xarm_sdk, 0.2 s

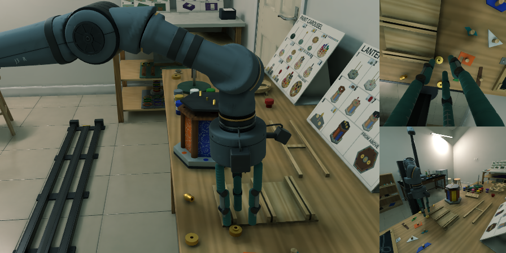R 726 -174 880, 8 2 -100, 79 -61 5, 41. Base. Camera 569 -766 1360, 9 90 -43, 100 -10 0
arm.set_servo_cartesian([725.5, -174.1, 879.6, 177.0, -3.6, 52.4])
arm.set_gripper_position(272)
base.move(0.0, 0.0, 0.0)

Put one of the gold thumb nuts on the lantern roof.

arm.set_servo_cartesian([724.4, -174.4, 877.7, 178.4, -3.6, 30.5])
base.move(0.0, 0.1, 0.0)
